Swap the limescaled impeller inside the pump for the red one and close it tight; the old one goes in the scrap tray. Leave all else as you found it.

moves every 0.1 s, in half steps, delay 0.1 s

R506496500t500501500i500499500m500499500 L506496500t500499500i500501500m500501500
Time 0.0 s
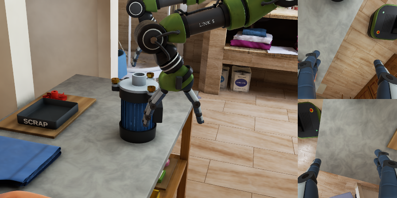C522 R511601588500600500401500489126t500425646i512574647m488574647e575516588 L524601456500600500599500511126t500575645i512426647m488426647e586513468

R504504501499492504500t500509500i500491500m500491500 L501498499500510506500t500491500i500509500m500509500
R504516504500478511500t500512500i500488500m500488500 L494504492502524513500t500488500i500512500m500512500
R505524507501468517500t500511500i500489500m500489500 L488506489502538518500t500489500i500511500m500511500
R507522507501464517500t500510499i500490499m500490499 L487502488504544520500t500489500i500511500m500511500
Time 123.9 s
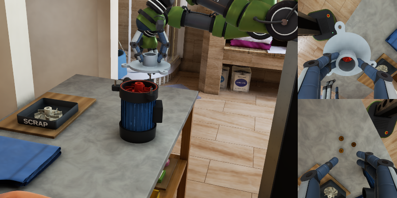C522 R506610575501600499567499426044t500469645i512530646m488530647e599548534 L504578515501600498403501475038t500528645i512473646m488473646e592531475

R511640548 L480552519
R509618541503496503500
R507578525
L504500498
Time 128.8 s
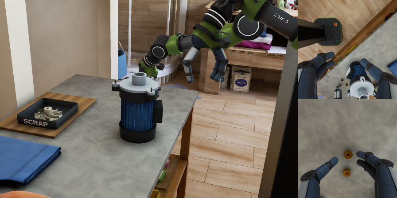C522 R508636584500600500569500427044t500469645i512530646m488530647e592549535 L551578472500600500409500458063t500541645i512461646m488460646e641549445

L611498403500478500500
L583498427500482500500
L549500458499488499500
L521500484499494499500
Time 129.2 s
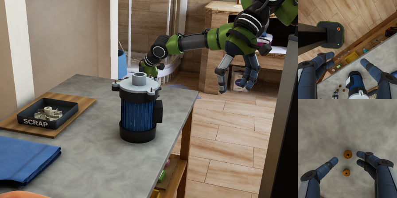C522 R508636584500600500569500427044t500469645i512530646m488530647e592549535 L566577459499600500415500448063t500541645i512461646m488460646e658547438

hold
hold
hold
hold
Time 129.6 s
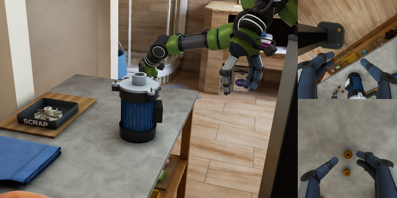C522 R508636584500600500569500427044t500469645i512530646m488530647e592549535 L566577458500600500415500447063t500541645i512461646m488460646e658547438

hold
R503518500t500504501i500496501m500495500
R501536501
R500544500t500505500i500495500m500495500
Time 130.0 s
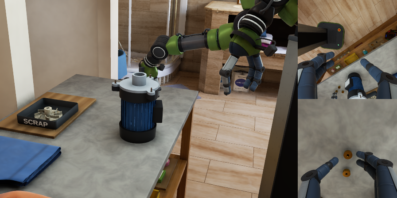C522 R508638584500600500569500427039t500472646i512528647m488527647e591549536 L566577458500600500415500447063t500541645i512461646m488460646e658547438

R500536500t500506500i500494500m500495500
R501522499t500506500i500494500m500495500
R503510500t500506500i500495500m500494500
Rt500506500i500495500m500494500
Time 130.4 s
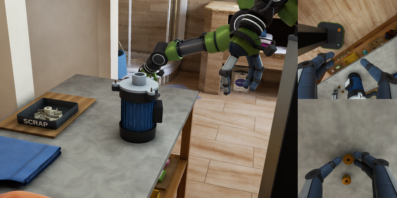C522 R508643584500600500569500428026t500478646i512522647m488521647e589549537 L566577458500600500415500447063t500541645i512461646m488460646e658547438

Rt500506500i500494500m500494500
Rt500506500i500495500m500494500
Rt500501500i500494500m500499500
Rt500503499i500499499m500497499
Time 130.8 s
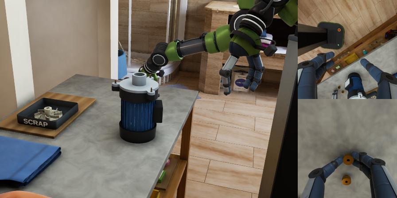C522 R508643584500600500569500427019t500482647i512517647m488518648e589549537 L566577458500600500415500447063t500541645i512461646m488460646e658547438

R500494500t500508497i500495498m500493497
R499470499t500513495i500493497m500490496
R494438495500498500500t500511496m500491497
R477406481500490500500
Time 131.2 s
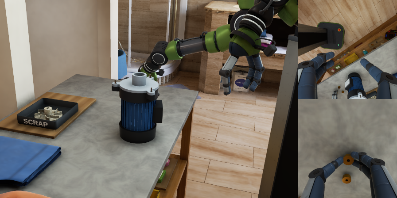C522 R507640584500600500569500428017t500483646i512516647m488518647e590549536 L566577458500600500415500447063t500541645i512461646m488460646e658547438

R457388464500480500500
R436380449500474500500t500510496m500490496
R427378441500472500500t500511495i500492497m500489496
R421378438499472499500t500513495i500491497m500488496
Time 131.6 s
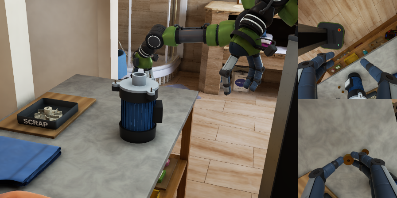C522 R498621577500600501577501437016t500484645i512516646m488518647e592549537 L566577458500600500415500447063t500541645i512461646m488460646e658547438

R421378435499472499500i500490497m500487496
R421378433497472500500
R426380427499472501500
R435388414499470501500
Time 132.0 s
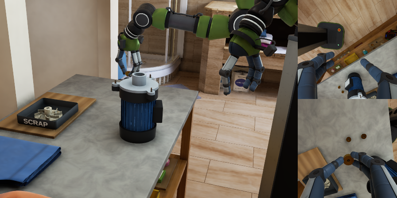C522 R485600566500600501587500450016t500484645i512516647m488518647e585549540 L566577458500600500415500447063t500541645i512461646m488460646e658547438

R449398396499466499500
R466416377499462499500
R484434361499460499500
R502454350497458500500
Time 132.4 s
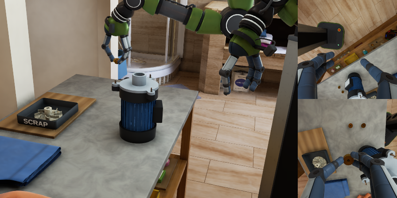C522 R477586547500600501595500469016t500484645i512516647m488518647e578549540 L566577458500600500415500447063t500541645i512461646m488460646e658547438

R513466349497456500500
R517474361499460501500
R518482380500466500500
R512488422499478501500
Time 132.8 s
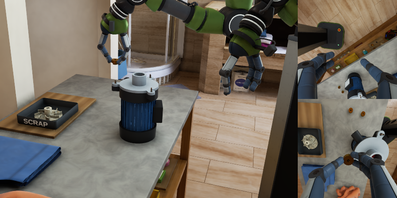C522 R479581523500600501600500492016t500484645i512516647m488518647e577549539 L566577458500600500415500447063t500541645i512461646m488460646e658547438

R507494460497488500500
hold
hold
hold
